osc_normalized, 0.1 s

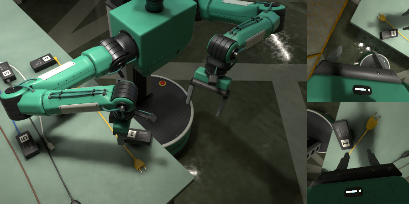R 373 -434 90, -6 -8 -100, 64 -77 2, 56. L 515 -197 187, 13 -35 -93, -94 -34 -1, 98. Camera 848 -729 994, -45 41 -79, 67 75 1

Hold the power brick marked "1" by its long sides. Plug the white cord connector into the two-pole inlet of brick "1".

[0.003, -0.025, 0.030, -0.029, 0.006, -0.014, -0.02, 0.000, 0.000, 0.000, 0.000, 0.000, 0.000, -0.78]
